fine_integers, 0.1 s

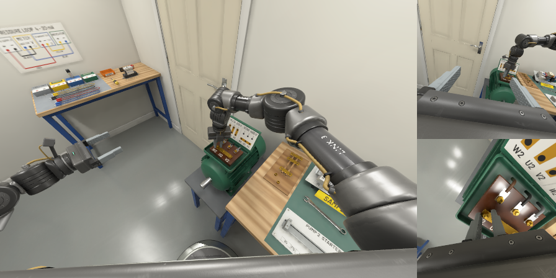R 617 -76 74, -1 0 -100, 5 -100 0, 21. L 490 348 262, 71 -71 -7, -70 -71 5, 110. Camera 130 -3 658, 68 -3 -74, -4 -100 0
61706,-7561,7367,-31362,-813,101,2122,49031,34806,26230,18329,-7107,16773,11000

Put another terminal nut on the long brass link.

61394,-8198,8770,-31315,-2047,38,2122,48991,34810,26245,18345,-7087,16791,11000
